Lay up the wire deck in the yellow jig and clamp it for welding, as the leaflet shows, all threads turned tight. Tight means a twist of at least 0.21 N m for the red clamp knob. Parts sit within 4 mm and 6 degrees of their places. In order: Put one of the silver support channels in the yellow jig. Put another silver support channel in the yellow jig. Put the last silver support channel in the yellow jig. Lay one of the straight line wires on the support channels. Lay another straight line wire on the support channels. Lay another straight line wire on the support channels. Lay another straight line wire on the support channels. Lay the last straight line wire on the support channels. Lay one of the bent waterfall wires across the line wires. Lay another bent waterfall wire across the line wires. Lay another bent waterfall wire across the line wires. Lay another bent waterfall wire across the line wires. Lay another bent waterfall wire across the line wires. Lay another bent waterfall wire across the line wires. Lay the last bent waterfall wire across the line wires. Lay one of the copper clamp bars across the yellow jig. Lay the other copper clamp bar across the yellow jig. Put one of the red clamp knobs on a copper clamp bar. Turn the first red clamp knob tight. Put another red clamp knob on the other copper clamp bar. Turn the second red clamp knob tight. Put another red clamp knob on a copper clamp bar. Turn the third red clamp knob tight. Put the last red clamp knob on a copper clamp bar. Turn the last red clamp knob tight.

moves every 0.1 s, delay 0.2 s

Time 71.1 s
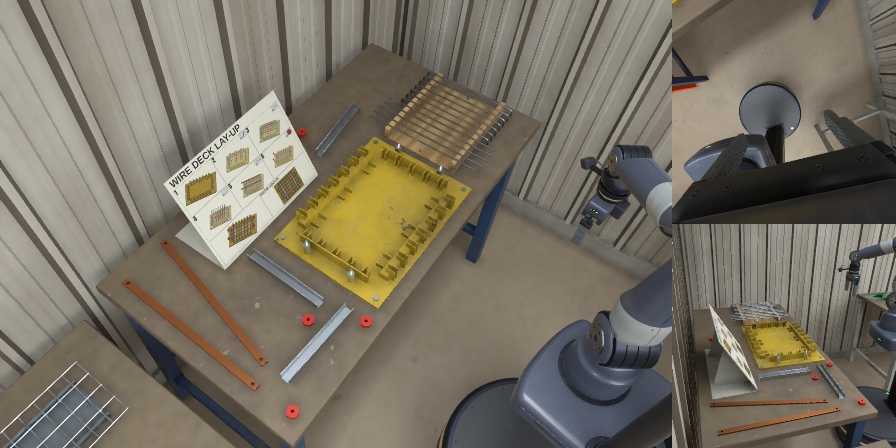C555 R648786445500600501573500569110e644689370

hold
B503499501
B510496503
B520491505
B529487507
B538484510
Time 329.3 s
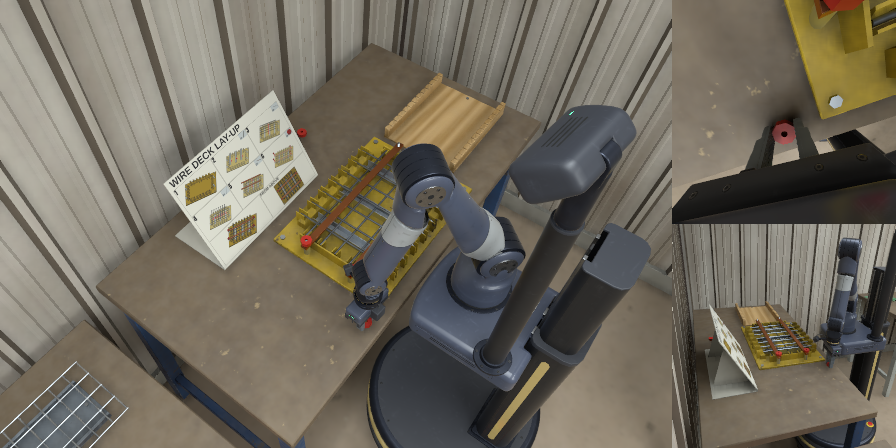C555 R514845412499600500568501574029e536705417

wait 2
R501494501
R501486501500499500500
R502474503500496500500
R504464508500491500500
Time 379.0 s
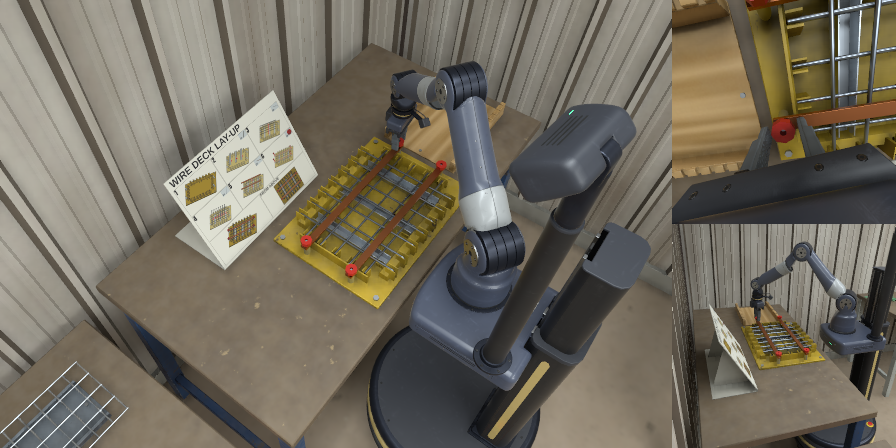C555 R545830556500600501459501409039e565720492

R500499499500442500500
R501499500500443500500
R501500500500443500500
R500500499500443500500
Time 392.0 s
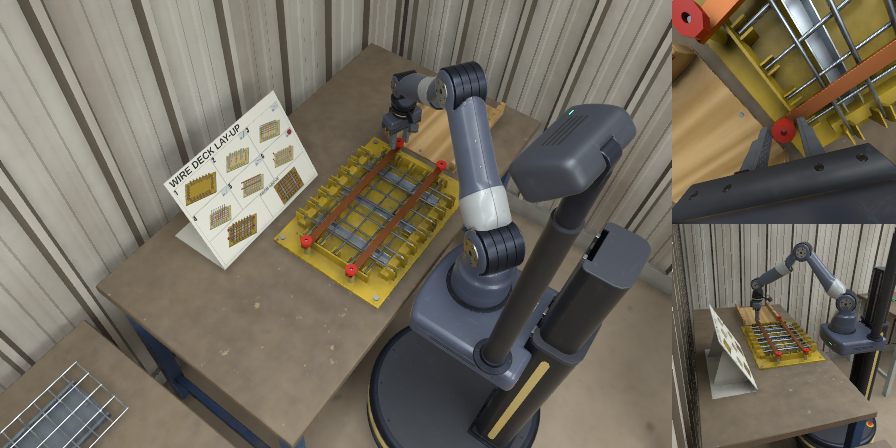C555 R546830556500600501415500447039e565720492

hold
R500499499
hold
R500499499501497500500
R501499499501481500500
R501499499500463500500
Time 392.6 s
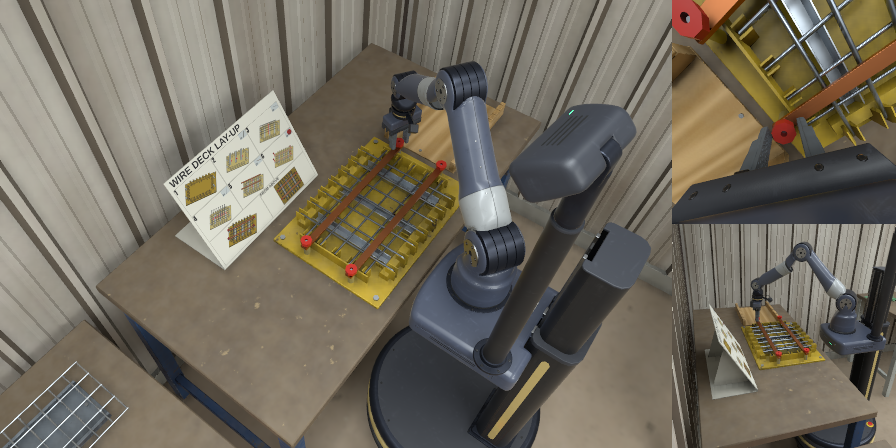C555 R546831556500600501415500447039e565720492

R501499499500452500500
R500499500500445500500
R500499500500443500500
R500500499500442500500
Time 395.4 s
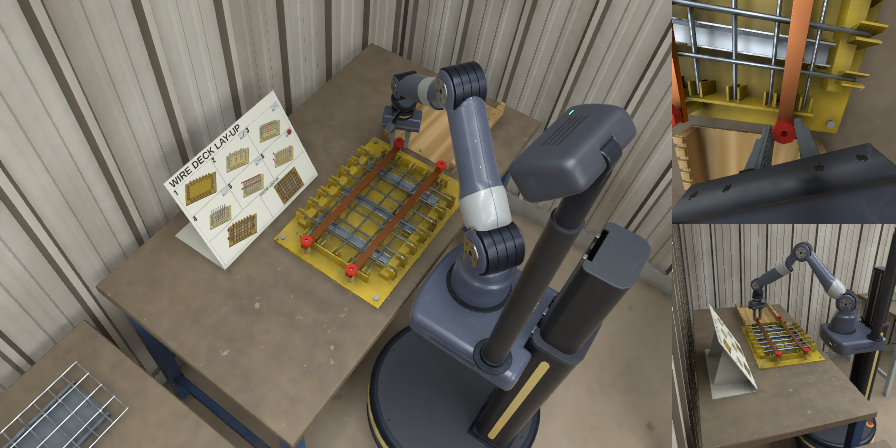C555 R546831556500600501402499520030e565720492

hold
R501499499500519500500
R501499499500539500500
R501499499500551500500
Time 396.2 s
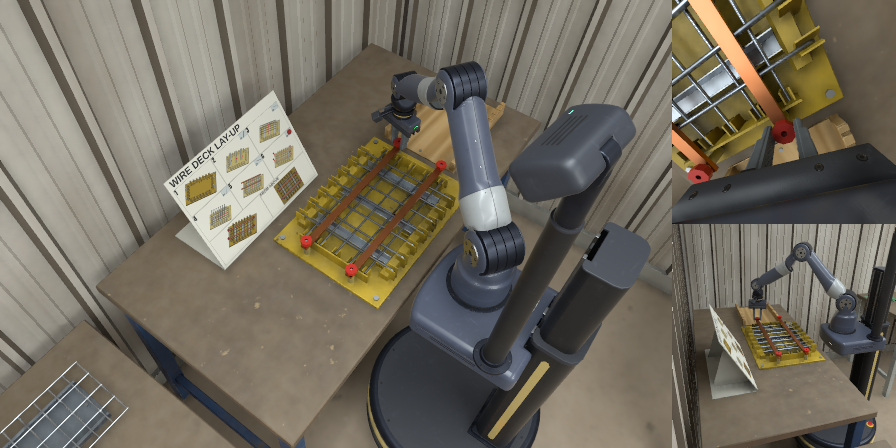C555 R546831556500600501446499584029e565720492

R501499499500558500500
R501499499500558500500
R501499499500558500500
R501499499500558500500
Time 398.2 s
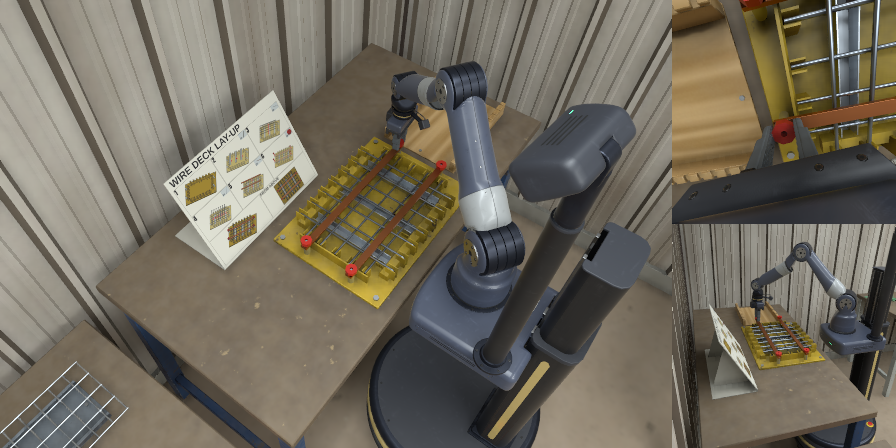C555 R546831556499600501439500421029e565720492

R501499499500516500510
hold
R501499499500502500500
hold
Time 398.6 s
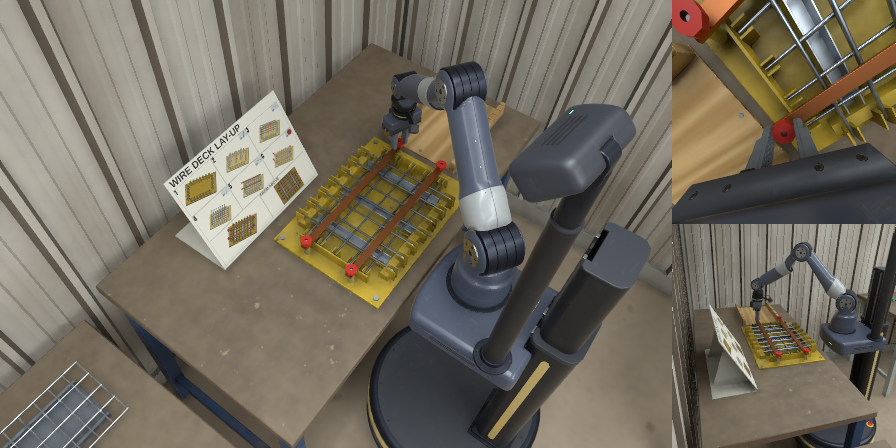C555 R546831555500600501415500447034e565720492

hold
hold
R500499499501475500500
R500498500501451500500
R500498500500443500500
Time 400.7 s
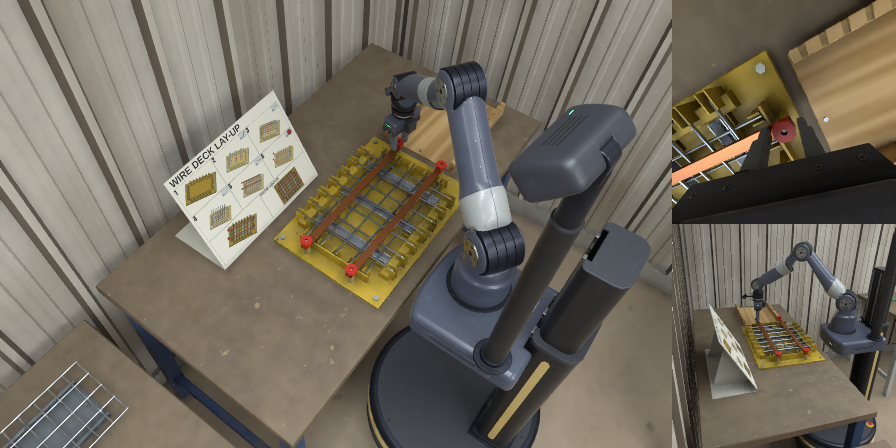C555 R546830556499600501567499574039e565720492

R500499499500442499500
R500499499500446499500
R500499500500453500461
R501500500500473500500
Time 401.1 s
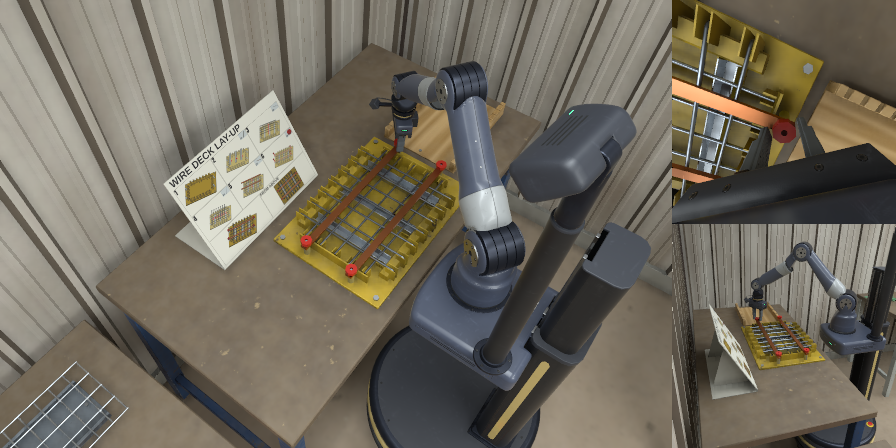C555 R546831555500600501486499599039e565720492

R501500499500491500500
hold
hold
hold
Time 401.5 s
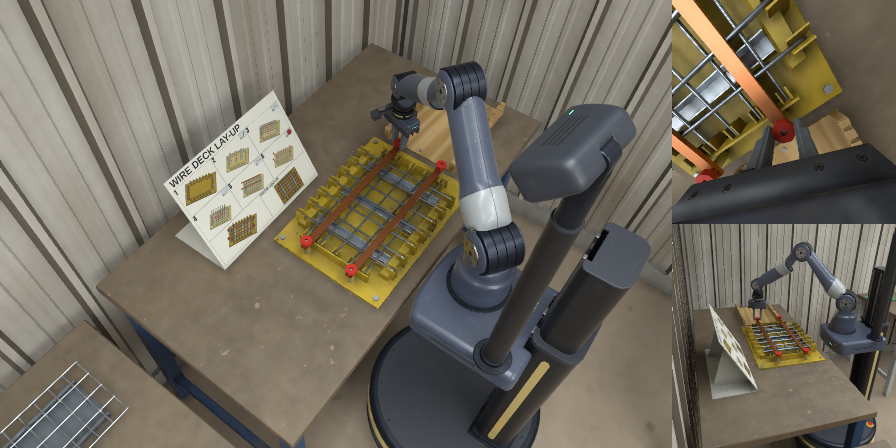C555 R546830556500600501445499583029e565720492

R501500499500518500500
R501500499500537500500
R501500499500546500500
R500500499500552500500
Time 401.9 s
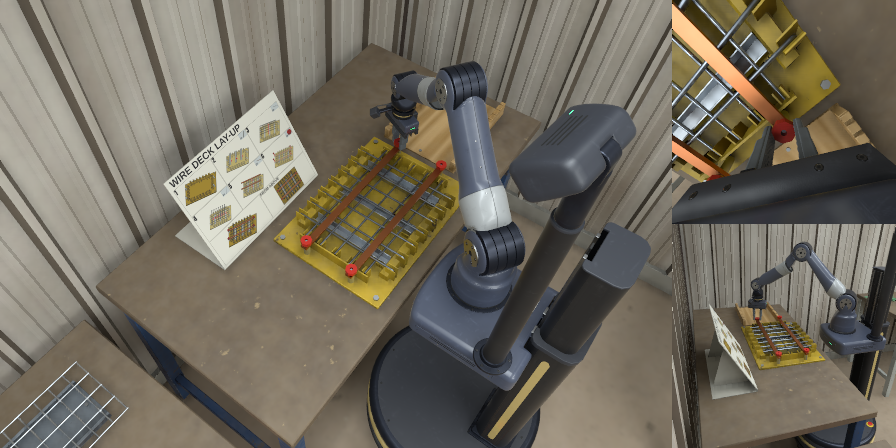C555 R546830556500600501461499592029e565720492

R500500499501553500500
R500500499501554500500
R501500499501553500500
R501500499501553500500
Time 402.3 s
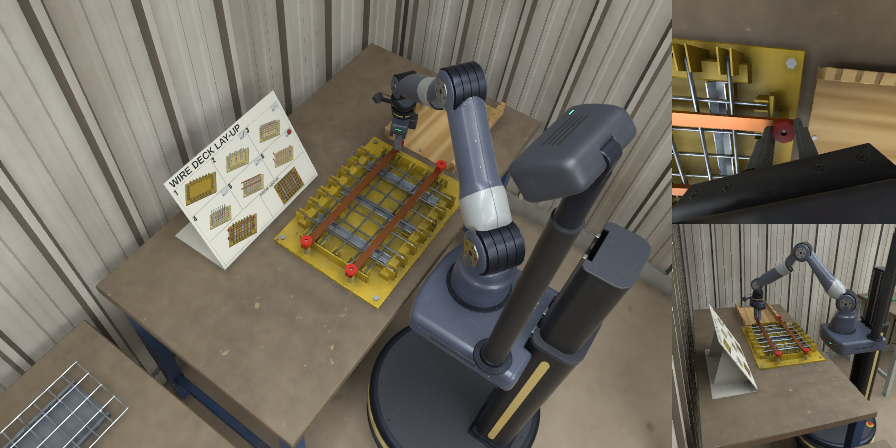C555 R546831556500600501538499593029e565720492

R501500499501554500500
R501500499501554500500
R501500499501554500500
R501500499501554500500
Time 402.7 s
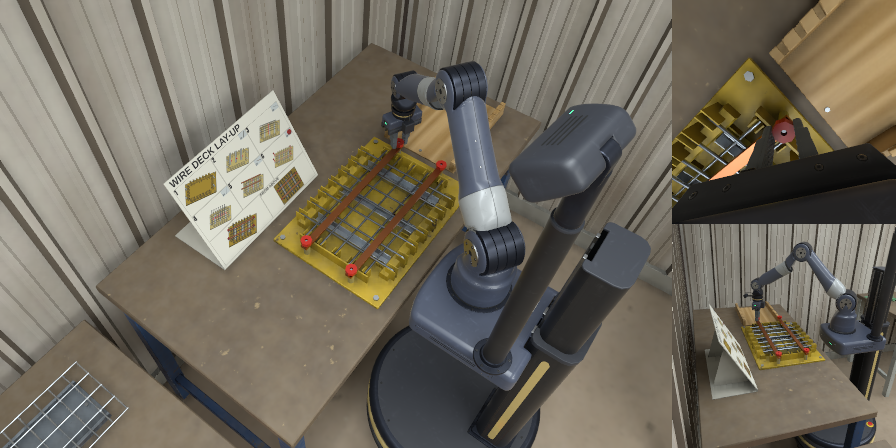C555 R546831556500600501593500537029e565720492

R501500499501554500500
R501500499501553500500
R501500499501554500500
R501500499501553500500
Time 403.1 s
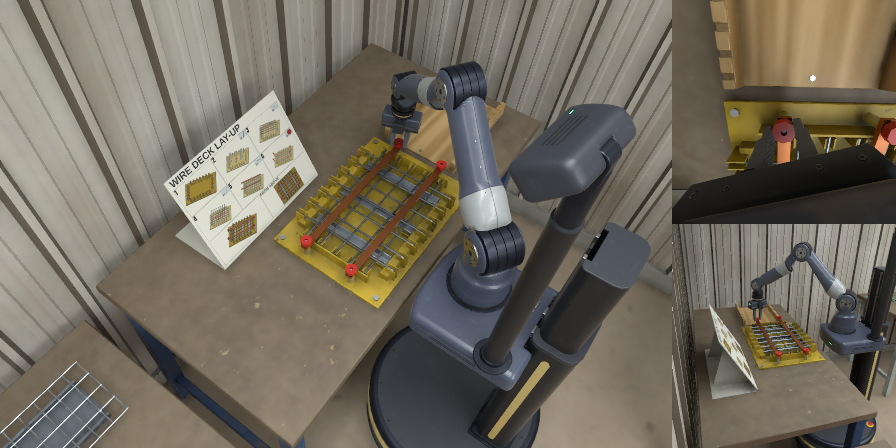C555 R546831556500600501590501457029e565720492

R501500499501548500500
R501499499501541500500
R501499499501533500500
R501499499501526500500
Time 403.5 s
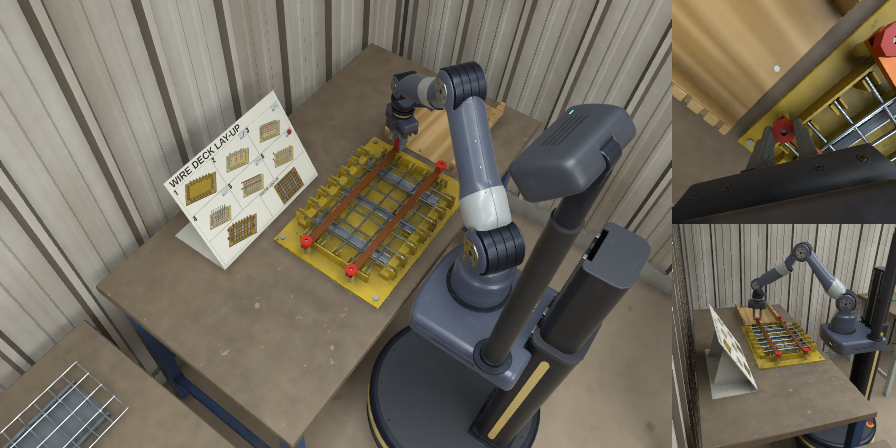C555 R546831556499600501537501407029e565720492

R501499499501519500500
R501499499501513500500
R501499499501508500500
hold
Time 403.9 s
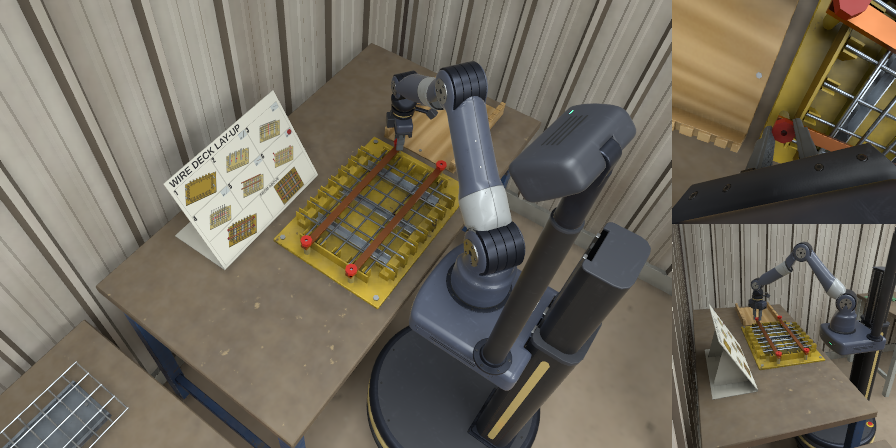C555 R546831556499600501504501400029e565720492

hold
R501499499500501500510
R501499499500501500509
hold
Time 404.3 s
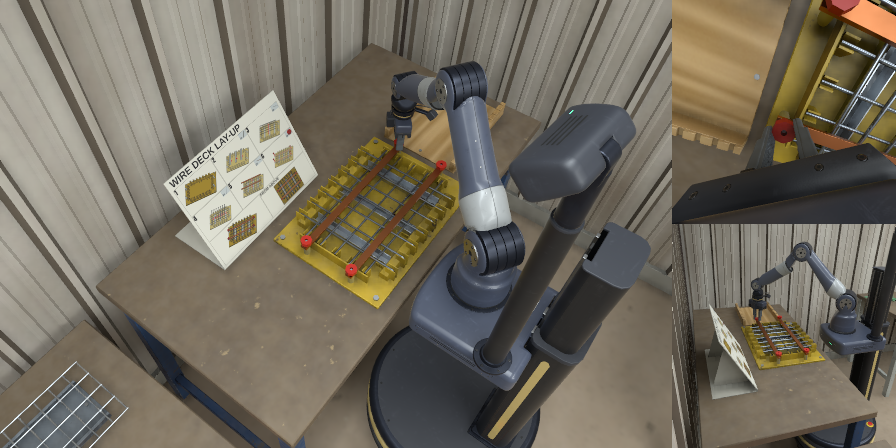C555 R546831556499600501500501400029e565720492

hold
hold
R500493499
R501484499500500500522
R502471496
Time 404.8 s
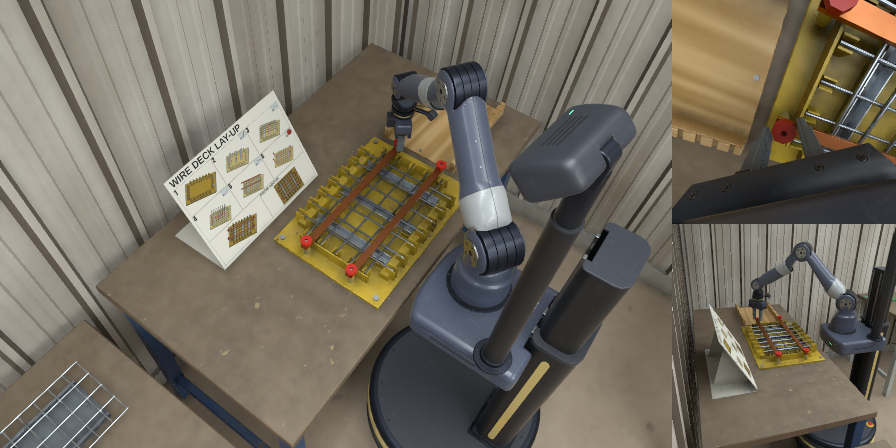C555 R546831555499600501499501400038e565720492

R503459491
R507455480
R510457470
R512460466
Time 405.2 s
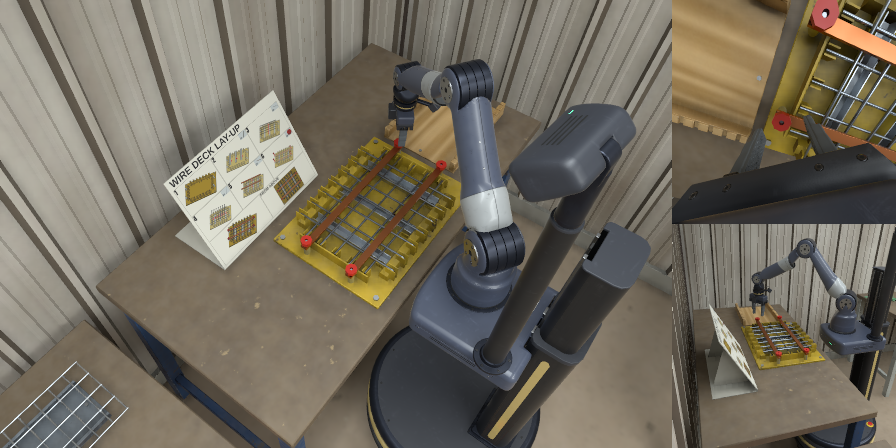C555 R546819554499600501499501400060e567713486

R511467468
R509478476
R506487485
R503494493
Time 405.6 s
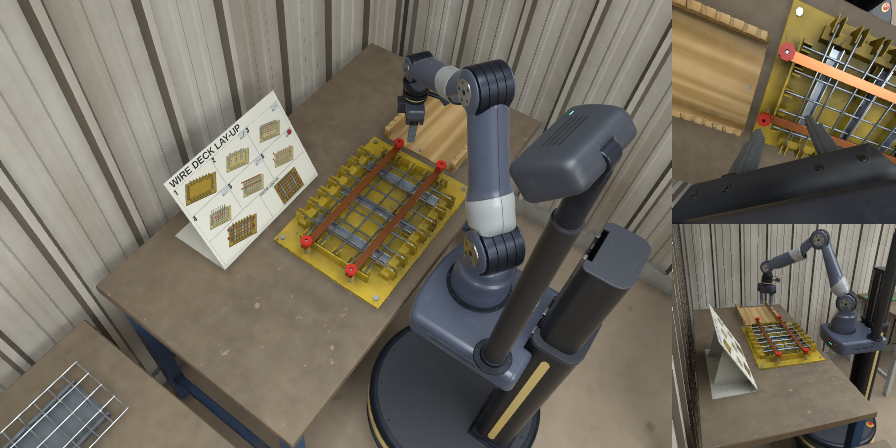C555 R551802540499600502499502400060e573701470

R501498498
hold
hold
hold
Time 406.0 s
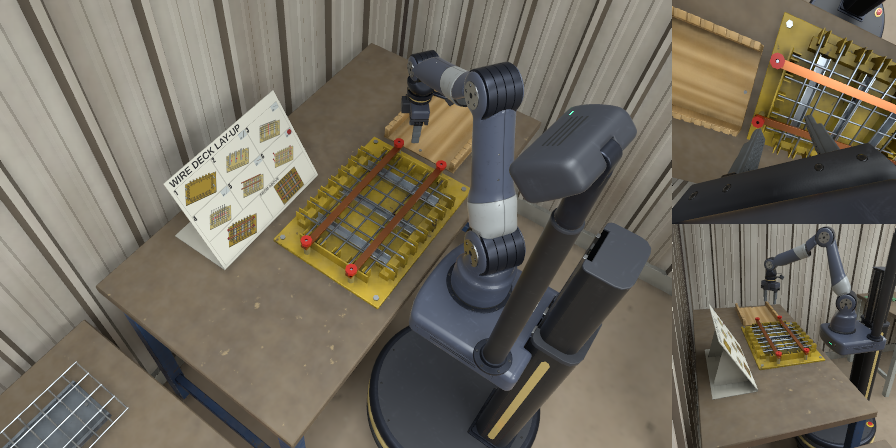C555 R552799536499600501499501400060e574699466

hold
R500500500
hold
hold
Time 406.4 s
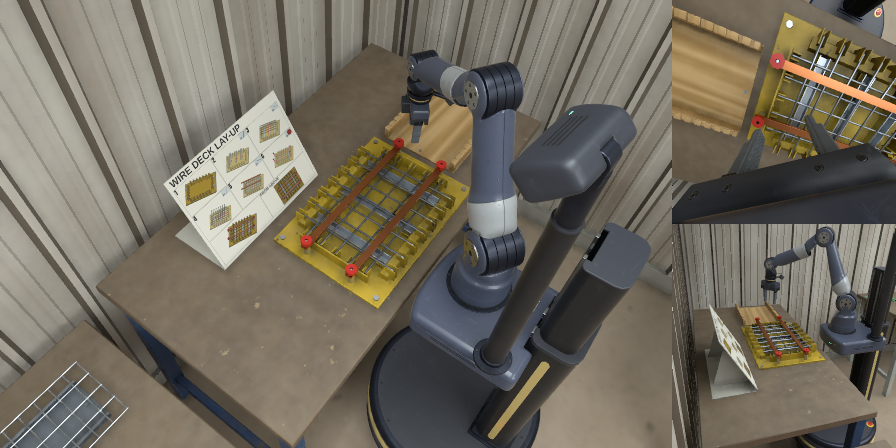C555 R552798536499600501499501400060e574699466

hold
hold
hold
hold
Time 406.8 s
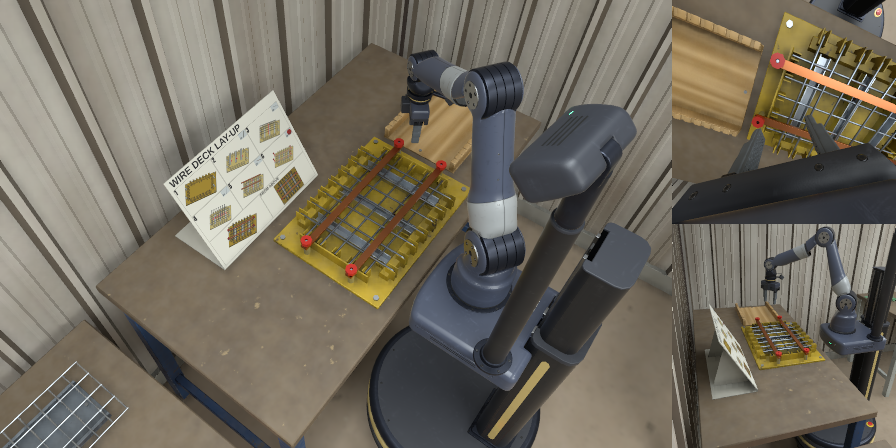C555 R552799536499600501499501400060e574699466

done
